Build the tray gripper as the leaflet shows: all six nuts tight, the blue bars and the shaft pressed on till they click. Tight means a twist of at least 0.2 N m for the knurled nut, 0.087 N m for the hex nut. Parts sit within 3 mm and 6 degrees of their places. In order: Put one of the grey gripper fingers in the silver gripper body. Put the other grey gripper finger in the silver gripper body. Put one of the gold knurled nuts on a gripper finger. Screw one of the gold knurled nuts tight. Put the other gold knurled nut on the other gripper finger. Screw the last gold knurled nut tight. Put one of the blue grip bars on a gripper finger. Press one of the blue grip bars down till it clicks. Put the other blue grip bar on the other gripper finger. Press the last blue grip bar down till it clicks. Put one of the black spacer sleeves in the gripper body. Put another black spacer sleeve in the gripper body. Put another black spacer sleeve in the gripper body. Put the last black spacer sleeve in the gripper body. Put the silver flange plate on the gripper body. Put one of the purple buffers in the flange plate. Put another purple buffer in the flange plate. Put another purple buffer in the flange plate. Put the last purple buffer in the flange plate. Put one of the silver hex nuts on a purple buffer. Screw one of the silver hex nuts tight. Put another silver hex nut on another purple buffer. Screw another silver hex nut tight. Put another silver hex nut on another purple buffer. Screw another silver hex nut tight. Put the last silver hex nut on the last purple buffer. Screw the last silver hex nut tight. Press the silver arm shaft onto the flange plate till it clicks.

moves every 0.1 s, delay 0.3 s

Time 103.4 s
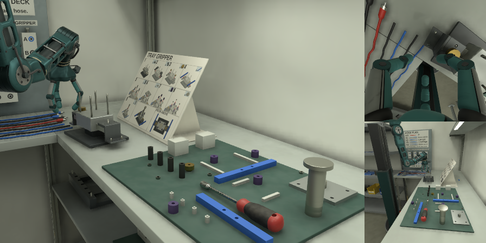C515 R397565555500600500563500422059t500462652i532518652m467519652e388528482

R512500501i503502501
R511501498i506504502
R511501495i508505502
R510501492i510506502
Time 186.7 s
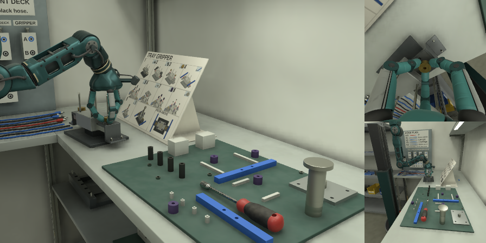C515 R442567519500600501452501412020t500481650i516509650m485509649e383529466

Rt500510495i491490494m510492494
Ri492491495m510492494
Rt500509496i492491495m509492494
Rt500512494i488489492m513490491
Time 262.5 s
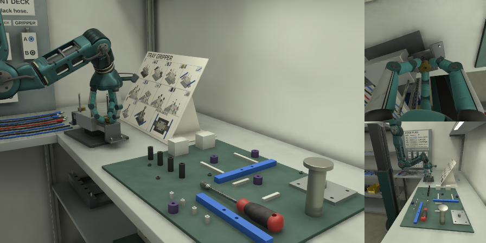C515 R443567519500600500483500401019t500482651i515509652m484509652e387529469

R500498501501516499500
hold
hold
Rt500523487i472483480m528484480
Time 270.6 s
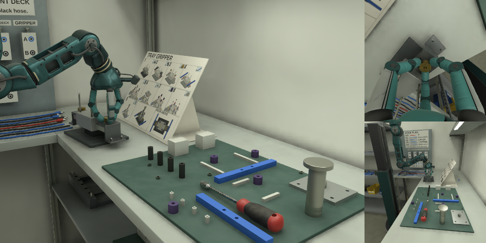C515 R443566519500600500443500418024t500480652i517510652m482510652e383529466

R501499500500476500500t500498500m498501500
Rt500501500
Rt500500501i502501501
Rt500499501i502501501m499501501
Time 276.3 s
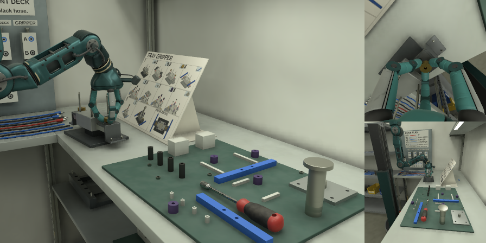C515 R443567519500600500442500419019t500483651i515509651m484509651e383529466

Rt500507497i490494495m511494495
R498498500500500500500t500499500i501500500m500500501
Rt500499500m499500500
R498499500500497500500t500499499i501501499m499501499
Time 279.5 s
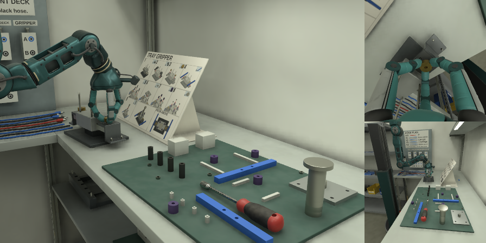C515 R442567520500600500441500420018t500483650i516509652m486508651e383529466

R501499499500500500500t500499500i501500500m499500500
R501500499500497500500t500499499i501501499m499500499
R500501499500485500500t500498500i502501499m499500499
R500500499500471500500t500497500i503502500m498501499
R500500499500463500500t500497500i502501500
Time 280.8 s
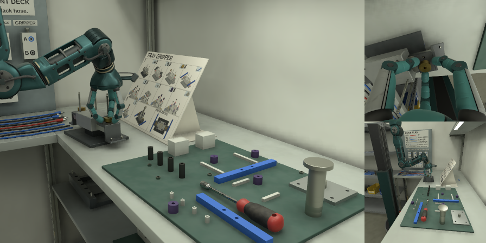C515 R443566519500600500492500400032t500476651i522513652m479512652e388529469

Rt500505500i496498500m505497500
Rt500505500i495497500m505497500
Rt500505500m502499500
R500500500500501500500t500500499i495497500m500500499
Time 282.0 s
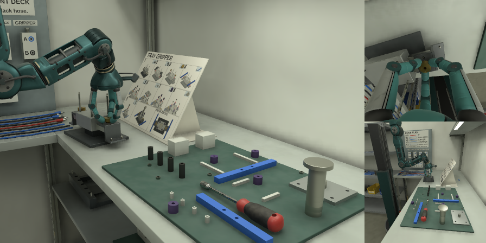C515 R443567519500600500490500401019t500483652i515508652m484510652e387529469

R499499500500514500500
R498499500500514500500t500529481m539477467
R498499500500515499500i464480469
R498499501500514499500
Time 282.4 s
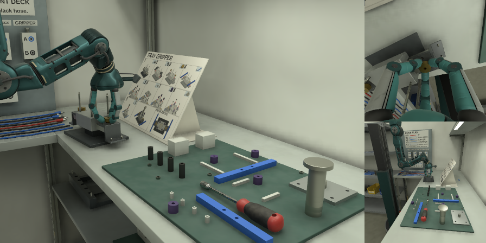C515 R443567519500600500474500404019t500483651i514508652m483510652e386529468

R498499501500510500500
hold
hold
hold
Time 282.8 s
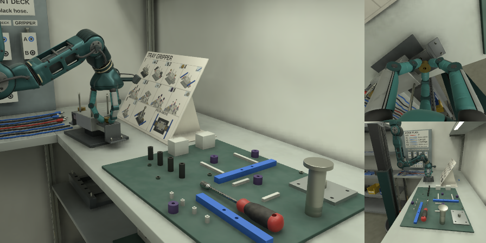C515 R443567519500600500458500409019t500483651i514508651m484509652e384529467

R500499502501505500500
R500499502501509500500
R501499502500511500500t500532480i465480470m536478468
R501499502500511499500
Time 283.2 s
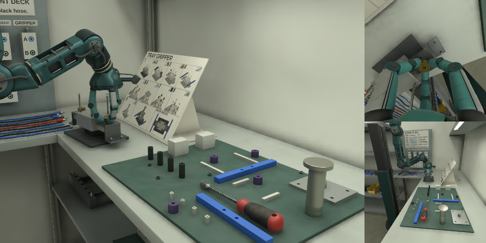C515 R443567519500600500456500410018t500481652i514508651m485509652e384529467

R501499502500509499500
R501499502500507500500m535478469
R502499502500505500500m535478469
Rm535478469
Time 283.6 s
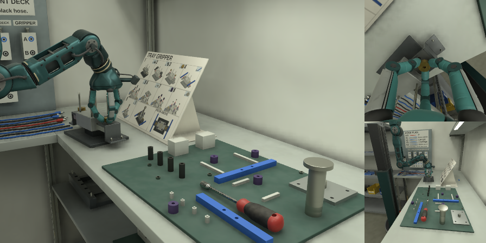C515 R442566519500600500445500417018t500481652i514508651m486508652e383529466

Rm535478469
Ri466480470m535478469
Rt500526486i473484480m528482479
Rt500509496i490494494m510493494
Rt500499500i500500501m499500500
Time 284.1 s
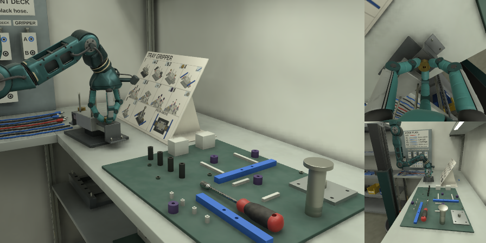C515 R442566519500600500442500419018t500480652i514508651m486508652e383529466

Rt500499500i501501500
R502500502501499500500t500499500i501501500m499501500
R501500502500486500500t500498499i501501499m499500499
R501500501500474500500t500496500i502501499m499501499
R501500501500479500500t500498500m498501499
R501500500501491500500
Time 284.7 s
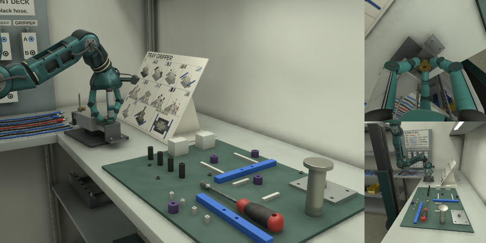C515 R443566519500600500442500419024t500478652i517510652m483510653e383529466

Rt500501500
hold
Rt500498500i504502500m496502500
Rt500491501i509505501m491505501
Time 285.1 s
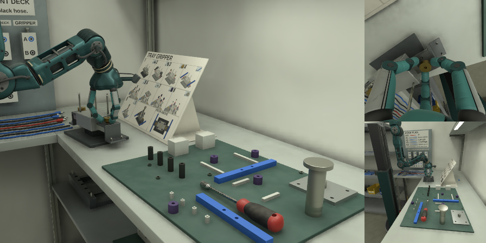C515 R443566519500600500465500406029t500476652i519511651m481511652e384529467

Rt500491500i509505501m491505501
Rt500493500i507504501
hold
hold
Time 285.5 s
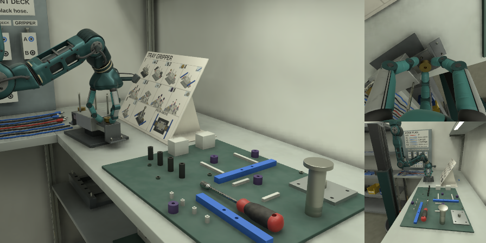C515 R443566519500600501465501406035t500474652i522512652m478513652e384529467

hold
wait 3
R500491500t500505500i496498500m504498500
R500481500
R500469500t500501500i499499500m501499500
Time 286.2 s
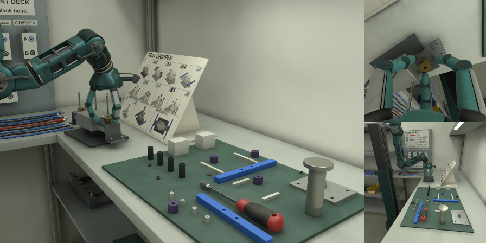C515 R443566519500600501465501406049t500467652i528516652m472516652e384529467

R500461500t500507497i490494496m510494496
R500456500t500501500i499499500m501500500
R500455500499500501500t500507498i492495497m508495497
R500464500t500510497i488493495m512493495
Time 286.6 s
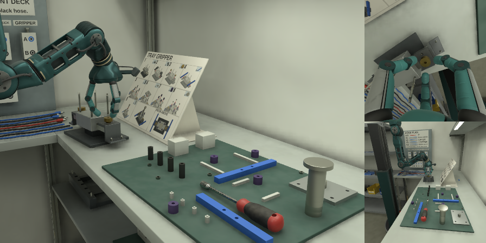C515 R443559519501600501465501406042t500471652i525515652m475515652e386529469

R500475500t500498501i503502501m497502501
R500487500m493504503
hold
hold
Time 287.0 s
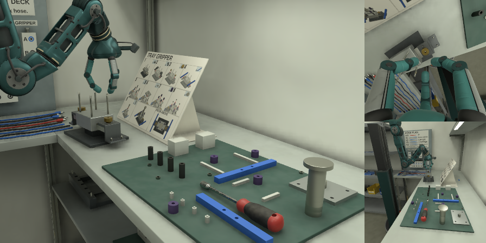C515 R443542519500600500465500407026t500477650i517510650m482510650e395528475

hold
hold
B500500504
B500500511
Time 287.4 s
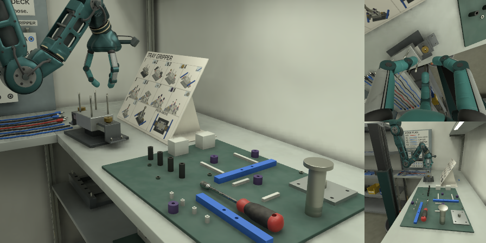C515 R443539519500600500465500407039t500472652i524514652m476514652e398527476

B500500520
B500500529
R499500501 B500500537
B500500544
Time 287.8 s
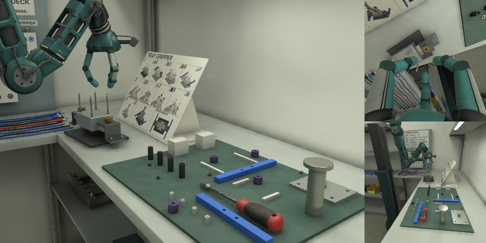C515 R441539520500600500466500406039t500472652i524514652m476514652e397527477

B500500551
B500500558
B500500564
B500500569
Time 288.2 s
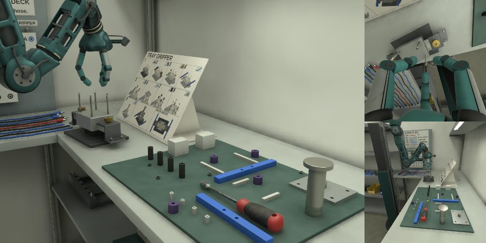C515 R433539528500600500477500403040t500472652i524514652m476514652e395527479

B500500574
B500500579
B500500582
R499500500 B500500584
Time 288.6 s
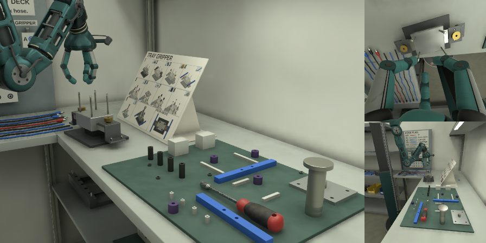C515 R418539539500600500496500400040t500472652i524514652m476514652e389527483

B500500586
B500500588
B500500588
B500500587
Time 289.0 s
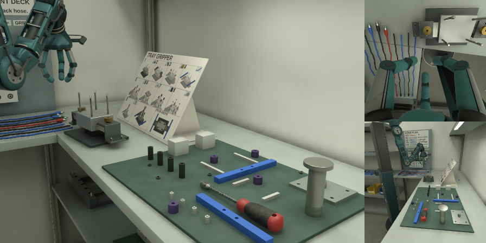C515 R396539548500600500519500402040t500472652i524514652m476514652e381527487

B500500585
B500500583
B500500581
B500500577
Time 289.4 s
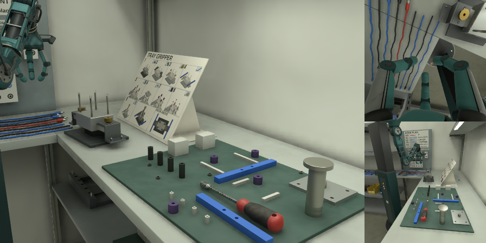C515 R371539551500600500543500410040t500472652i524514652m476514652e372527489

B500500571
B500500566
B500500560
B500500554
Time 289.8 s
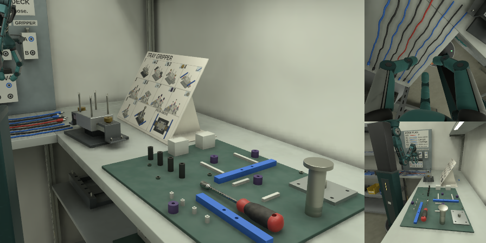C515 R348539549500600500563500422040t500472652i524514652m476514652e363527488

B500500547
R501500501 B500500539
B500500531
B500500523
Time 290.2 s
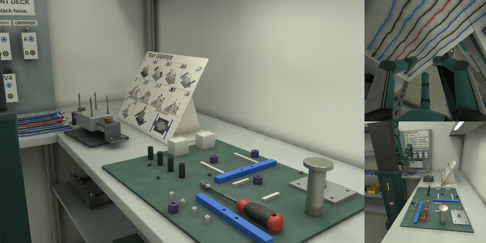C515 R332539544500600500575500434040t500472652i524514652m476514652e357527487

B500500515
R501499500 B499500507
B492500502
B479500499
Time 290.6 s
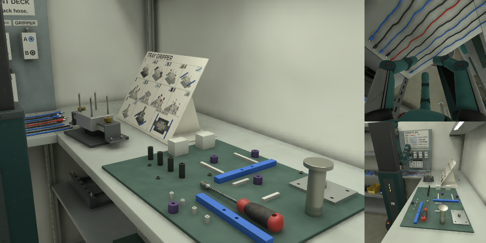C515 R325539540500600500580500440040t500472652i524514652m476514652e354527485

B463500499
B451500499
B444500500
B443500499
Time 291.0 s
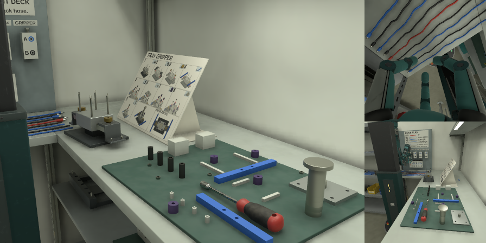C515 R326539537500600499581499441040t500472652i524514652m476514652e355527482

B448500500
B459500500
B474500500
B489500499
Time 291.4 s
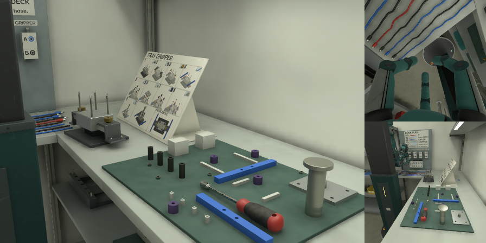C515 R340538516500600500580500441040t500472652i524514652m476514652e367527464

B499500495
B502500489
B501500481
B500500474
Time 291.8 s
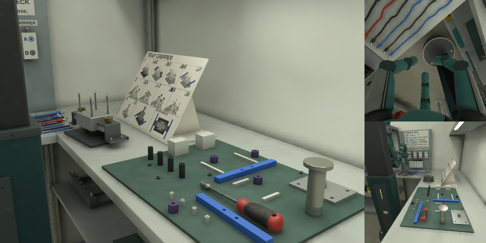C515 R345538508500600500580500441040t500472652i524514652m476514652e374527454

R502499498 B500500467
B500500460
B500500454
R500501502 B500500448
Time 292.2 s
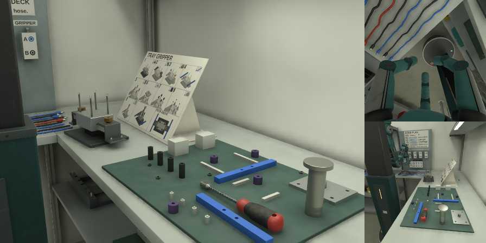C515 R349539512500600500577500436040t500472652i524514652m476514652e375527455

B500500442
B500500437
B500500432
B500500428
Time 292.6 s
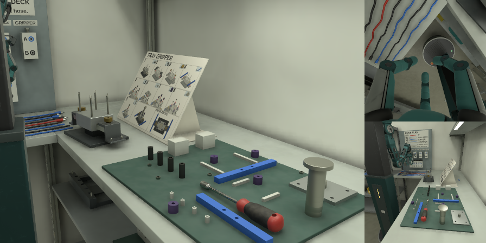C515 R363539516500600500567500426040t500472652i524514652m476514652e379527456

B500500423
B500500420
B500500417
B500500415
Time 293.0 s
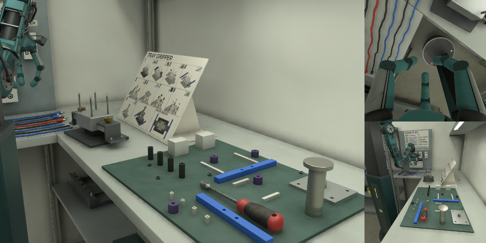C515 R382539519500600500551500414040t500472652i524514652m476514652e387527458

B500500413
B500500412
B500500411
R500500500 B500500411
